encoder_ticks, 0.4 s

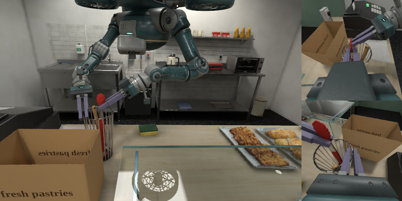R joints 45 -7 -54 36 -90 28 -64, 460 134 1115, 39 77 -51, 88 -47 -5, 9. L joints -7 38 -13 112 44 -34 -12, 404 173 1151, 75 -42 -51, -50 -87 -2, 8. Torso joints 850. Camera 685 656 1395, -70 -61 -37, -67 74 4
2561,1973,1430,2454,1024,2370,1315,9,1971,2479,1902,3318,2548,1658,1908,8,850

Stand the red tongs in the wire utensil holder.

2559,1975,1430,2457,1024,2368,1315,7,1970,2477,1889,3294,2555,1683,1892,6,850
